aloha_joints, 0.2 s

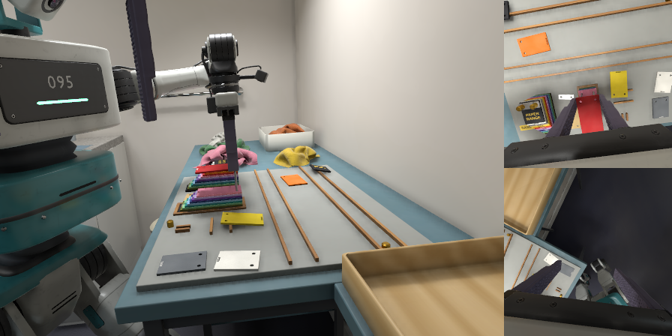R joints 135 42 -102 106 -53 99 -72, 370 -180 278, 0 0 -100, -71 -71 0, 128. L joints 102 64 -88 128 -79 97 89, 349 251 120, 1 1 -100, 40 -92 0, 55. Torso joints 283. Base. Camera 634 -414 294, -33 91 -26, 95 32 -7
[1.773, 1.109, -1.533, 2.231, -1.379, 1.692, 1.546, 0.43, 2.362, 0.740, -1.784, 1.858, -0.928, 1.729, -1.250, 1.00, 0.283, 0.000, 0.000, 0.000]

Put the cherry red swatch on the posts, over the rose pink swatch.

[1.763, 1.108, -1.540, 2.235, -1.401, 1.685, 1.545, 0.36, 2.362, 0.740, -1.784, 1.858, -0.928, 1.729, -1.250, 1.00, 0.283, 0.000, 0.000, 0.000]
